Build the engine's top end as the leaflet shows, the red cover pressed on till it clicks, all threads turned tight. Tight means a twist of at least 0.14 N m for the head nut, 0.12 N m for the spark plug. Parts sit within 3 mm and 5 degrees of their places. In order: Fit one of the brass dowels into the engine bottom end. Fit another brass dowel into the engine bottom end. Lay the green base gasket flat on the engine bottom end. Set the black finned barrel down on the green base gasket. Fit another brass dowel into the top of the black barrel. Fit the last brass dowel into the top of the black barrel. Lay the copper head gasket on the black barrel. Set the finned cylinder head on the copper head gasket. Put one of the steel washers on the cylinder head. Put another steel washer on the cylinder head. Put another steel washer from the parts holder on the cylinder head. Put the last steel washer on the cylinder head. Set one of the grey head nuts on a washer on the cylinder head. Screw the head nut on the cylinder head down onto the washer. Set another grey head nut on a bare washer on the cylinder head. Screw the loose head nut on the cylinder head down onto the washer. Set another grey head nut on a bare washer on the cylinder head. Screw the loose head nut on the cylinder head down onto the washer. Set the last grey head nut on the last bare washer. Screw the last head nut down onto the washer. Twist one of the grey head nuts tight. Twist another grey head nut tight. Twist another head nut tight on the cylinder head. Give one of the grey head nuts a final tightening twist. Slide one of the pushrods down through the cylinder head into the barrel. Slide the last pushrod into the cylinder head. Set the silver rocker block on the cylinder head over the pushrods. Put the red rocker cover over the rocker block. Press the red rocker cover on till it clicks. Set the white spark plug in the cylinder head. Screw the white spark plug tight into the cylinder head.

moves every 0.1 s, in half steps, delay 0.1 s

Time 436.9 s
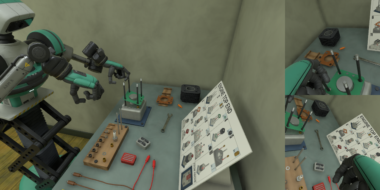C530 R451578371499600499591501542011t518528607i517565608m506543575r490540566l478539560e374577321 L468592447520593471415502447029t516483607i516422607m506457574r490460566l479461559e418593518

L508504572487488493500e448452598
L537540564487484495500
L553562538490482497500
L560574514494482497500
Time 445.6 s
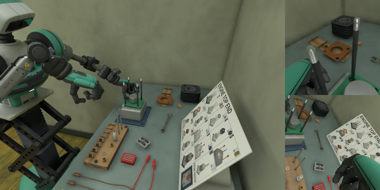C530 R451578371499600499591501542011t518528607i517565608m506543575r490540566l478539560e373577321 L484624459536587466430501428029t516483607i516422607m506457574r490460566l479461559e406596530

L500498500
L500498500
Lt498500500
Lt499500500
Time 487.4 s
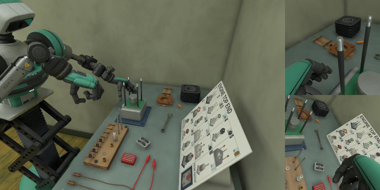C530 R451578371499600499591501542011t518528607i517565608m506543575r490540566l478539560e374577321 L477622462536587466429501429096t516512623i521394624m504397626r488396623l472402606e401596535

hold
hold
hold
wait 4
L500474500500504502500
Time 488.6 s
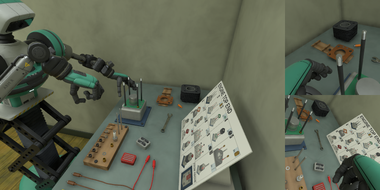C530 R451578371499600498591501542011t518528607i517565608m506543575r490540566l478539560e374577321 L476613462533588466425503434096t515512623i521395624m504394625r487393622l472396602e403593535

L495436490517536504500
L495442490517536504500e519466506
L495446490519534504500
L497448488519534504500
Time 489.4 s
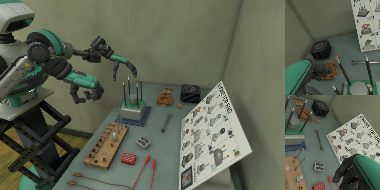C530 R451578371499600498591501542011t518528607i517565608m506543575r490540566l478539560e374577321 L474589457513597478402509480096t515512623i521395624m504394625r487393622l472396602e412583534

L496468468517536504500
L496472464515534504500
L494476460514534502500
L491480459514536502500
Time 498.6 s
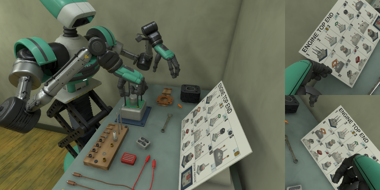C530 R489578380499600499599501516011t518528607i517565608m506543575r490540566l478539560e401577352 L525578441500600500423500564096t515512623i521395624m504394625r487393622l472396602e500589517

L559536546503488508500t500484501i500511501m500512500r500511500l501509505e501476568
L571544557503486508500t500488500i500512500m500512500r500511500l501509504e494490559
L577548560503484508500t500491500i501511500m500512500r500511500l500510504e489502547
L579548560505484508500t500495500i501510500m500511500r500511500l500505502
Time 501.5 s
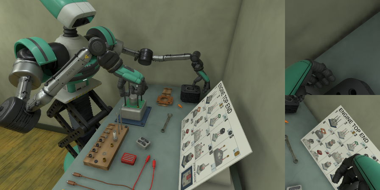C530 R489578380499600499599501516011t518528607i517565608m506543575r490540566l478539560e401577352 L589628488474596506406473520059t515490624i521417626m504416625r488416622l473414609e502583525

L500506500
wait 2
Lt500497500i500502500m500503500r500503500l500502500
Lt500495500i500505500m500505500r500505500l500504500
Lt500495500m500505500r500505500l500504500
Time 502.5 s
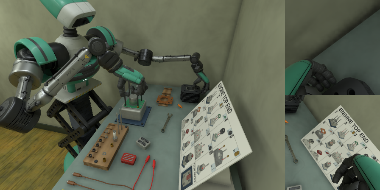C530 R489578380499600499599501516011t518528607i517565608m506543575r490540566l478539560e401577352 L589629488474596506406473520046t515484624i521423626m504423625r488423622l473420609e502584525

Lt500501500i500506500m500505500r500505500l500504500
Li500506500m500505500r500506500l500504500
Li500506500m500505500r500506500l500504500
Li500506500m500505500r500506500l500504500
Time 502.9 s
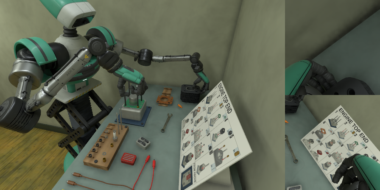C530 R489578380499600499599501516011t518528607i517565608m506543575r490540566l478539560e401577352 L589629488474596506406473520039t515483624i521431626m504430625r488429622l473425609e502584525

Li500501500m500505500r500506500l500505500
Lm500506500r500506500l500505500
Lt501487499i500508498m500503499r500502499l500508500
Lt503465490i499520493m500508496r500506498l500507500
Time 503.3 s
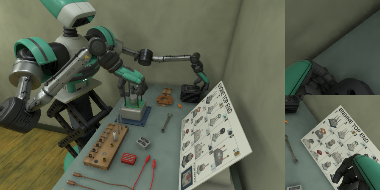C530 R489578380499600499599501516011t518528607i517565608m506543575r490540566l478539560e401577352 L589629488474596506406474520036t515484624i521433626m504434626r488435622l472431609e502584525

Lt506447477i499529488m501514493r501509497
Lt507445472i499531485m501516492r501509497
Lt508445471i500533485m501518492l500502500
Lt508445471r501510497l500503500
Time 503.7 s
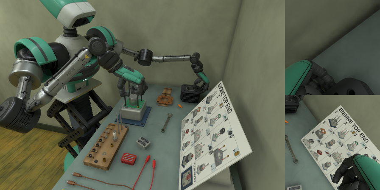C530 R489578380499600499599501516011t518528607i517565608m506543575r490540566l478539560e401577352 L589629488475597506406474520030t514480624i518435625m504435625r487436622l472438609e502584525

hold
hold
L500490500i499534484l501504499
L500478500500500500500
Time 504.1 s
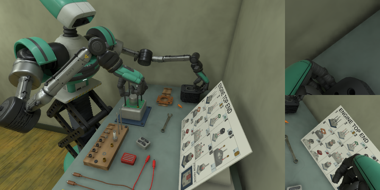C530 R489578380499600499599501517011t518528607i517565608m506543575r490540566l478539560e401577352 L589629488475597506405474520030t515480624i520435625m505435625r488436622l472440610e502584526

L500466498
L500452498r501510496l500501500
L498440496
L496442498
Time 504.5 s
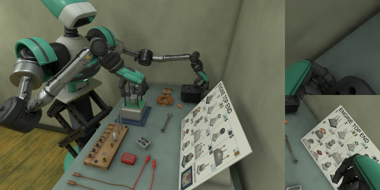C530 R490579380498600499599502516011t518528607i517565608m506543575r490540566l478539560e401577352 L589627488476597506405476521031t518480624i522434626m505435625r488437622l473442609e501584527

L496448500t504445470r500507498
L498464500
hold
hold
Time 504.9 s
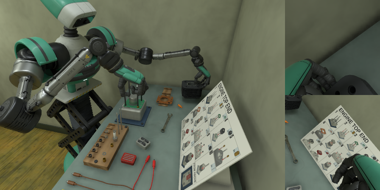C530 R490578380499600499599502516011t518528607i517565608m506543575r490540566l478539560e401577352 L590619488478597506405477520030t519479624i522434626m505435625r487437622l472442609e502582527

hold
L496484500
L496474500
L498458498
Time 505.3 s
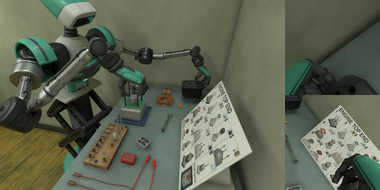C530 R490579380499600499599502516011t518528607i517565608m506543575r490540566l478539560e401577352 L590619488477597506405477520030t519479624i522434626m505435625r487437622l472442609e502582527

L498448498501500506500
L496448498
L494462501
L494474501501500506500
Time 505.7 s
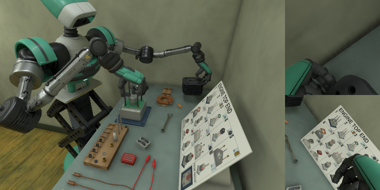C530 R490579380499600499599502516011t518528607i517565608m506543575r490540566l478539560e401577352 L590613488477597506405476520030t519479624i522434626m505435625r487437622l472442609e503580526

hold
hold
L496484500
L496484500501500506500 B499498502
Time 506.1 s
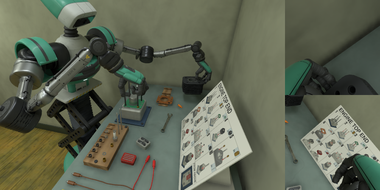C530 R490579380499600499599502516011t518528607i517565608m506543575r490540566l478539560e401577352 L590612488477597506405476520030t519479624i522434626m505435625r487437622l472442609e504579526

L496484500501500508500 B496491508
B491480517
L490480497 B487470527
B483462534
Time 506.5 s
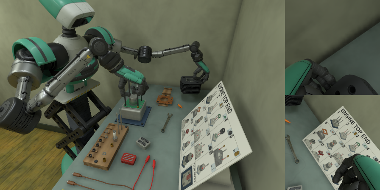C530 R489579380498600498598502520011t518528607i517565608m506543575r490540566l478539560e401577350 L586613492475597505405474517030t519479624i522434626m505434625r487437622l472442609e499578526

B481456538
B479452541
B480451542
B481454541
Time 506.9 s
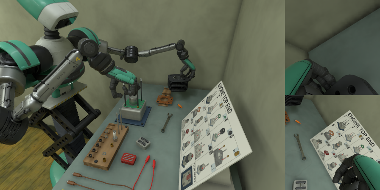C530 R482578378499600498595502531011t518528607i517565608m506543575r490540566l478539560e398577339 L565612500475597502403475507030t519479624i522434626m505435625r487437622l472442609e478578525

L496486498501500506500 B482459537
B485465531
B488474523
B493484514
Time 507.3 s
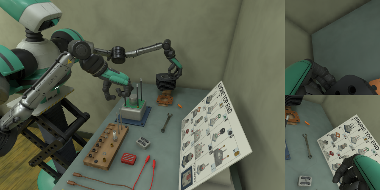C530 R476578376499600499592501540011t518528607i517565608m506543575r490540566l478539560e397577328 L547612505475597500403475497030t519479624i522434626m505435625r487437622l472442609e456579521

hold
hold
hold
hold
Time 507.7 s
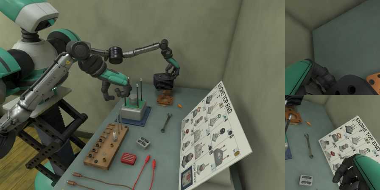C530 R476579376499600498591502542011t518528607i517565608m506543575r490540566l478539560e397577326 L545612506475597500403475495030t519479624i522434626m505435625r487437622l472442609e452579520

L494480497499500506500
hold
hold
hold
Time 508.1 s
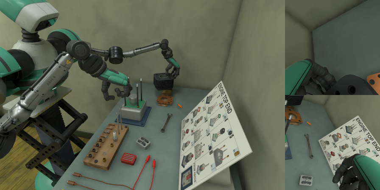C530 R476579376499600498591502542011t518528607i517565608m506543575r490540566l478539560e398577326 L544612506474597500403474495030t519479624i522434626m505435625r487437622l472442609e452578520

hold
hold
L496484498
Le499492508
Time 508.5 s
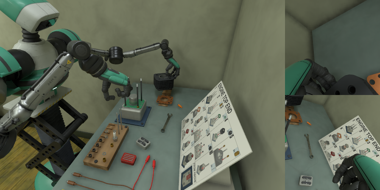C530 R476579376499600498591502542011t518528607i517565608m506543575r490540566l478539560e398577326 L545612506474597500404474495030t519479624i522434626m505435625r487437622l472442609e452578520

Le498482518
Le497470527
Le496458535
Le495446543
Le493432549
Le494420555
L494486499e492406557
Re498500500 L494486499499500506500e493392561
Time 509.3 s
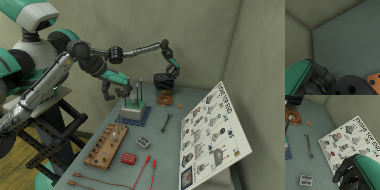C530 R476579376499600498591502542011t518528607i517565608m506543575r490540566l478539560e397577326 L545612506474597500404474495030t519479624i522434626m505435625r487437622l472442609e452578520

L489488511e488402552
Re496492500 Le493436527
Lt502446470r501507497
hold
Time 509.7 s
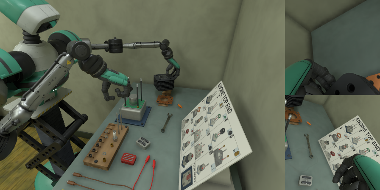C530 R476579375499600498591502542011t518528607i517565608m506543575r490540566l478539560e398578325 L544613506474597500404474495030t521479624i522433626m505435625r487439621l472442609e452565528

hold
hold
L477470488499504506500
L458458481499508506500
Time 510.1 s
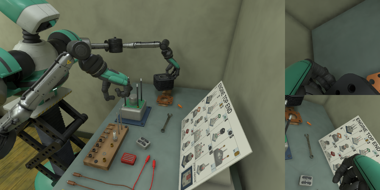C530 R476579376499600498591502542011t518528607i517565608m506543575r490540566l478539560e398577325 L545612506474597500404474495030t521479624i522433626m505435625r488439621l472442609e451564528

L443448474499510506500
L437444473499510506500
L436440471499510506500
L438440471499510506500e471482529
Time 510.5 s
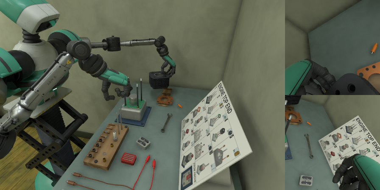C530 R476579376499600498591502542011t518528607i517565608m506543575r490540566l478539560e398577325 L535605502474597502403474502030t521479624i522433626m505435625r488439621l472442609e446563536

L438442469499510506500e473482525
L438444469499510508500e476484521
L438446469499512508500
L438444471499512508500
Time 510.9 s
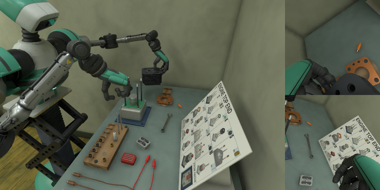C530 R476578376499600499591502542011t518528607i517565608m506543575r490540566l478539560e397576325 L523596495475597503404475509030t521479624i522433626m505435625r488439621l472442609e441560542

L440442470499512506500
L438442471499510506500
L438444471501510508500
L438444469501510508500
